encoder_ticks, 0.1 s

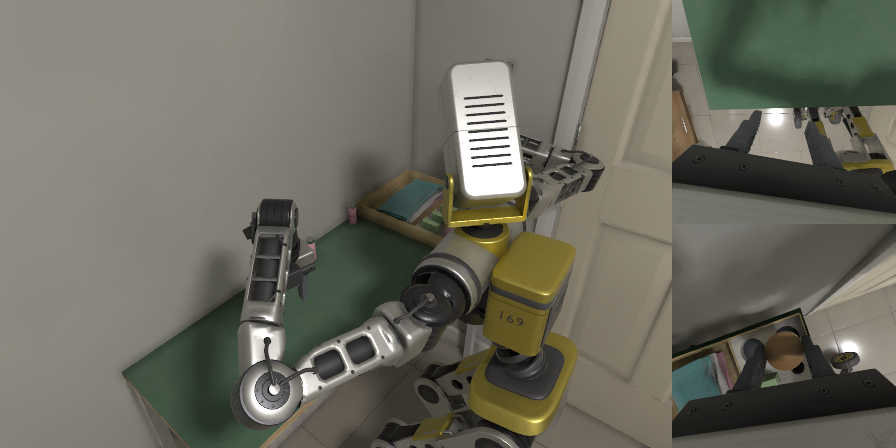R joints 108 112 -97 118 -111 107 -76, 231 -565 116, -8 -33 -94, -98 21 0, 49. L joints 106 74 -69 126 113 -111 38, 307 287 243, 8 -3 -100, -33 -94 0, 61. Torso joints 294. Base. Camera -216 758 886, 52 -64 -56, -80 -60 -6
3271,3319,943,3387,783,3264,1179,49,3251,2894,1258,3487,3336,780,2481,61,294,0,0,2048

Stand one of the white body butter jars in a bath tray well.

3224,3329,943,3384,778,3219,1190,42,3253,2893,1259,3485,3338,777,2482,61,292,0,0,2048
